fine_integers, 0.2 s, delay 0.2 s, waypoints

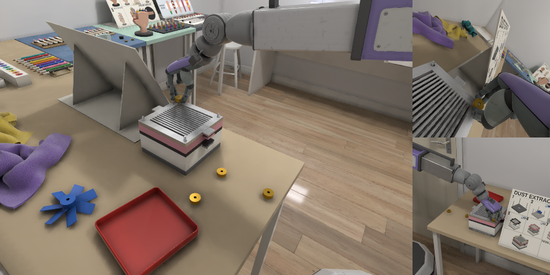R 796 -26 877, 0 0 -100, 100 1 0, 17, tips 17 32 122, 24 63 123, 5 63 122, -8 28 65, -17 31 57. Base. Camera 391 517 1216, 40 -71 -58, -85 -52 5
79615,-2645,87713,-22081,-22332,-3,1654,1657,3152,12174,2386,6332,12288,535,6281,12217,-794,2813,6549,-1670,3091,5678,0,0,0

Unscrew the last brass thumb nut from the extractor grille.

79786,-2541,87913,-25808,-17868,40,1880,1657,3052,12174,2387,6522,12284,515,6429,12250,-794,2813,6649,-1632,3098,5729,2,-2,0
